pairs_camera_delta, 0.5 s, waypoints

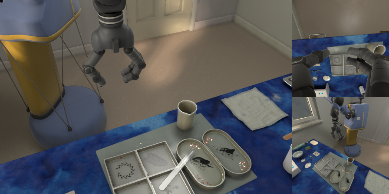R -87 -51 756, -1 74 67, 96 -17 20, 47, tips 0 -42 169, 15 28 160, -15 28 160. Camera 1496, 0 -74 -67

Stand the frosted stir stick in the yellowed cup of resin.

position x=+49 y=+94 z=-15 rotation rx=-0.6 ry=+16.1 rz=+13.7 grip=-20 thumb thumb_x=+0 thumb_y=+15 thumb_z=-10 index index_x=+0 index_y=-6 index_z=+0 middle middle_x=+0 middle_y=-6 middle_z=+0
